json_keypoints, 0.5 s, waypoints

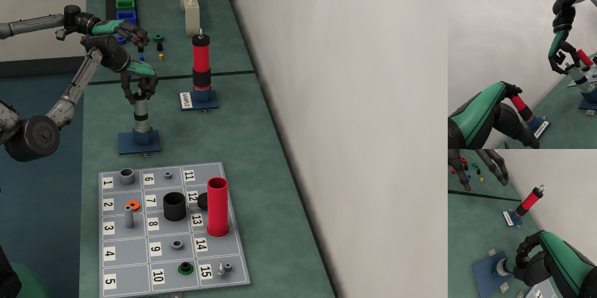R 545 -54 143, 2 -3 -100, 97 22 1, 28, tips 15 24 124, 24 66 125, 6 69 126, -10 43 56, -22 42 51. L 620 166 154, 39 -60 -70, -39 59 -71, 96, tips 15 12 123, 21 -106 124, 4 -106 125, -12 -107 122, -28 -104 102. Base. Camera -124 -1665 1184, 41 71 -58, 86 -50 0
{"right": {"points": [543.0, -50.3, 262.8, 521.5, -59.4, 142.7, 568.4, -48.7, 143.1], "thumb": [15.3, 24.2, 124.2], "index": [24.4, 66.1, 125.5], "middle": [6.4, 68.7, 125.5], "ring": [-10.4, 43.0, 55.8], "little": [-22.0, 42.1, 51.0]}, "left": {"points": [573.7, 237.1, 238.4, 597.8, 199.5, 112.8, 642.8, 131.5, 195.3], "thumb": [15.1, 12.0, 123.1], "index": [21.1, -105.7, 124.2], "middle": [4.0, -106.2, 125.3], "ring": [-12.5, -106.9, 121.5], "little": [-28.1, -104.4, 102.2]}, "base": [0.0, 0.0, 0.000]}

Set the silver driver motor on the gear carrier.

{"right": {"points": [542.7, -51.1, 262.7, 517.1, -61.1, 142.5, 572.2, -48.5, 143.0], "thumb": [15.1, 19.7, 124.5], "index": [24.6, 69.8, 125.8], "middle": [6.5, 73.3, 125.8], "ring": [-10.2, 42.5, 56.0], "little": [-21.7, 42.0, 51.0]}, "left": {"points": [573.5, 237.1, 238.5, 597.6, 199.5, 112.9, 642.6, 131.5, 195.4]}, "base": [0.0, 0.1, 0.000]}
